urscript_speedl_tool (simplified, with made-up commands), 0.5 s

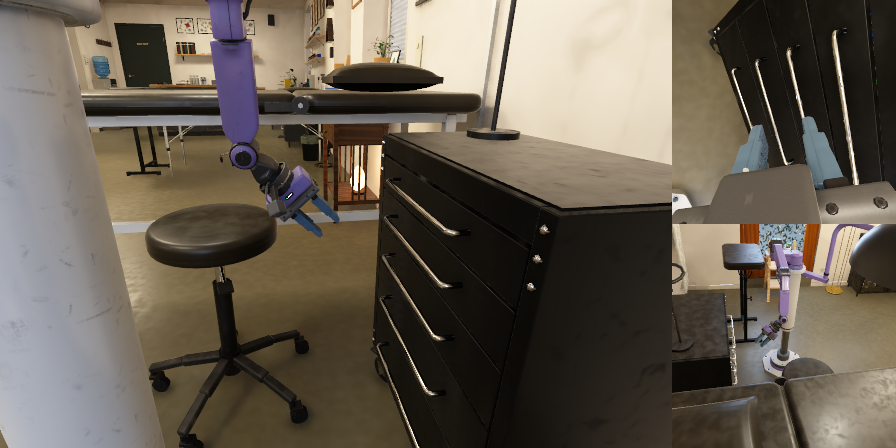R -22 270 696, 65 72 26, 73 -68 5, 37. Camera 346, 0 37 93, 100 0 0

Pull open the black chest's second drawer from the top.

speedl(in_tool([-0.126, 0.136, 0.082, -0.43, -0.25, -0.14]), a=5)
rq_move(176)
